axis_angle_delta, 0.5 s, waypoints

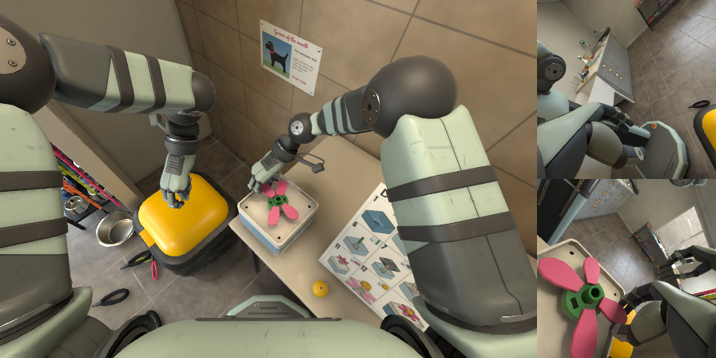R 454 12 150, 7 9 -99, -53 84 4, 24, tips 12 21 104, 20 58 105, 5 57 105, -9 37 47. L 388 200 230, 1 0 -100, 96 -28 1, 34, tips 12 -16 105, 20 -63 105, 6 -63 105, -9 -34 55. Base. Head 0 57. Camera 125 0 701, 54 0 -84, 0 -100 0

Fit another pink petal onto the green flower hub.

right position: 0.0 0.0 -0.9; rotation: -0.70 0.72 0.00 2.7; gripper: 0.9; thumb: 0.1 1.1 -0.3; index: -0.1 -0.8 -0.2; middle: 0.0 -0.4 -0.1; ring: 0.0 0.0 0.0
left position: 0.0 0.0 0.0; rotation: 0.95 0.32 0.02 0.1; thumb: 0.0 0.0 0.0; index: 0.0 0.0 0.0; middle: 0.0 0.1 0.0; ring: 0.0 0.0 0.0
base: 0.0 0.0 0.0
head: -0.1 0.0
